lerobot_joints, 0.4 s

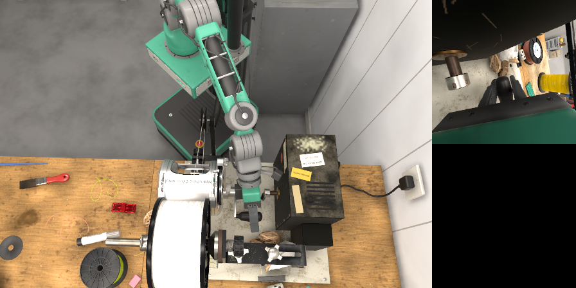R joints -69 30 26 59 9 22 104, 374 688 72, 38 57 -73, 51 52 68, 33. Torso joints 513. Camera 541 733 1069, -24 -29 -93, -73 68 -2
{"j1.pos": -69.4, "j2.pos": 30.4, "j3.pos": 25.7, "j4.pos": 59.2, "j5.pos": 9.5, "j6.pos": 21.6, "j7.pos": 103.9, "grip.pos": 30, "t1.pos": 513.4}

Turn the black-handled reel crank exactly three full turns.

{"j1.pos": -69.3, "j2.pos": 30.4, "j3.pos": 24.9, "j4.pos": 58.4, "j5.pos": 9.4, "j6.pos": 22.7, "j7.pos": 103.6, "grip.pos": 18, "t1.pos": 514.2}
